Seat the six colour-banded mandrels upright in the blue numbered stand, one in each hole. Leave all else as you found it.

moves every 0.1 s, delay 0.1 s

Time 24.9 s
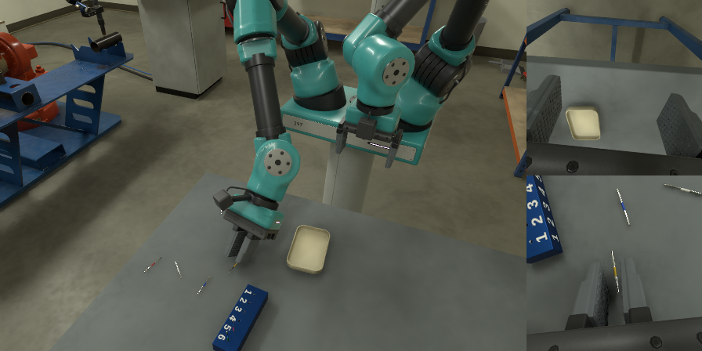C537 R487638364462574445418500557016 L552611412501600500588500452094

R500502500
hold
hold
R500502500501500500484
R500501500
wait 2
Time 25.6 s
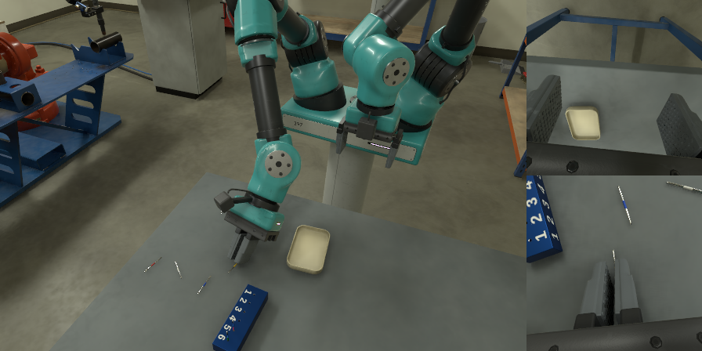C537 R487638364462574445418500557001 L552611412501600500588500452094

R500501500 L500500500
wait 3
R500500500
R500499500
R500496500
R500493500
R500494500
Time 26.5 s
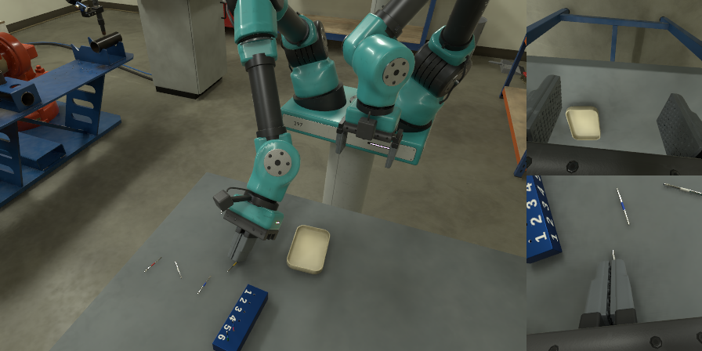C537 R486636364462574445418500557001 L552611412501600500588500452094

hold
hold
hold
R499493496498506496500
R498486492497514492500
R497485488496522487500
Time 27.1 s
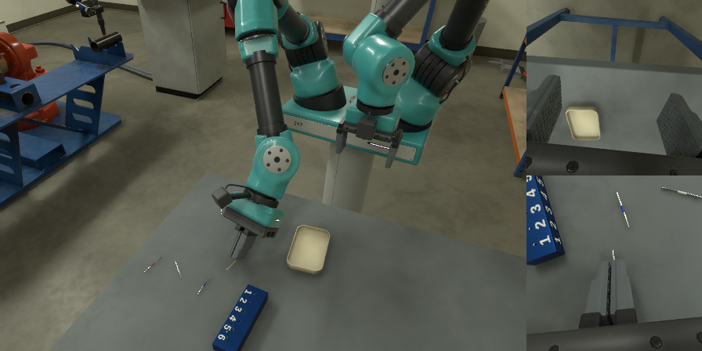C537 R486634363461575447422504563001 L552611412501600500588500452094

R497487485495529481500
R497488483495532477500
R498490483495532475500
R499492484494532473500
R500494484493531472500
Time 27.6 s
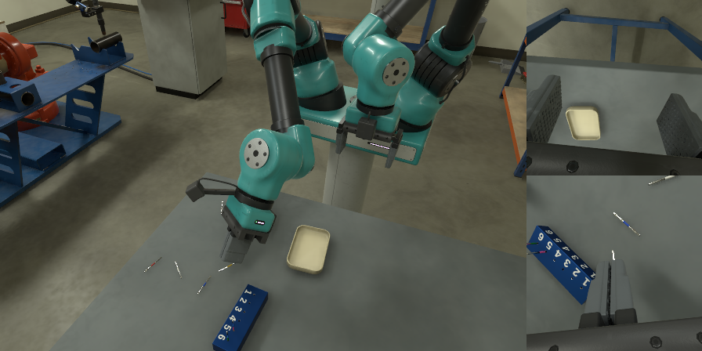C537 R485628355467585459467530589001 L552611412501600500588500452094

R501495484493528471500
R501497483493527468500
R502498483493524467500
R503498483493523465500
R504499482492521464500
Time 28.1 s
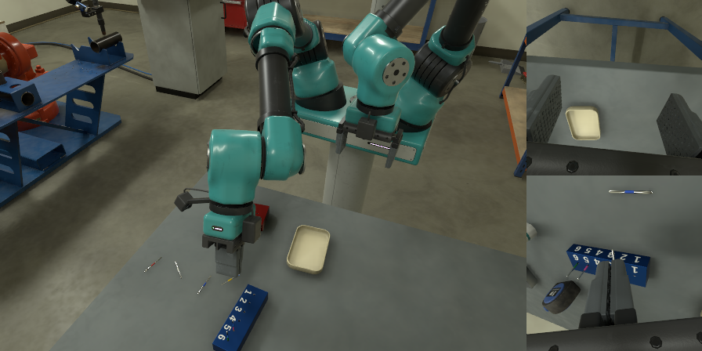C537 R486625345502590457544538582001 L552611412501600500588500452094

R504500481492519464500
R504500483493515468500
R504502484493512472500
R503504488495508479500
R502506491496505486500
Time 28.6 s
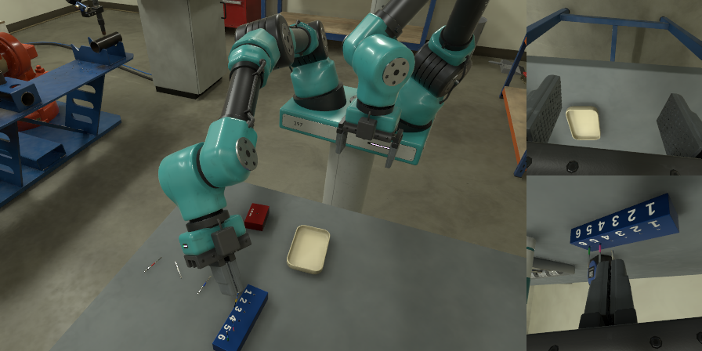C537 R488625336537572441580508559001 L552611412501600500588500452094

R501505495498502493500
R500504499
R500502500
hold
hold
